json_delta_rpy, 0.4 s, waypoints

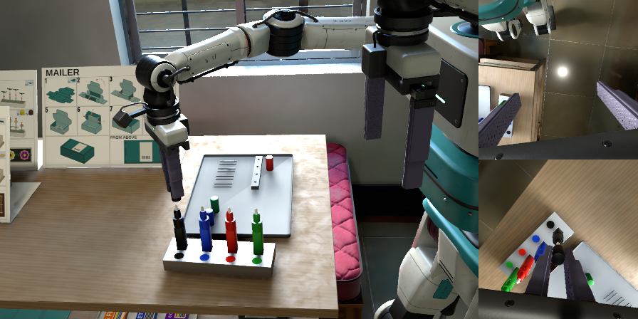R 626 -141 969, -1 -1 -100, 32 -95 0, 20. L 310 208 1200, 0 0 -100, 0 100 0, 128. Base. Camera 599 831 1591, -10 -86 -51, -99 16 -7

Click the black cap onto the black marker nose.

{"right": {"position": {"x": 3.4, "y": 2.1, "z": -2.3}, "rotation": {"roll": 0.3, "pitch": -0.7, "yaw": 0.1}, "grip": 0.00}, "left": {"position": {"x": -0.1, "y": -0.1, "z": 0.1}, "rotation": {"roll": -0.1, "pitch": 0.0, "yaw": 0.0}}}
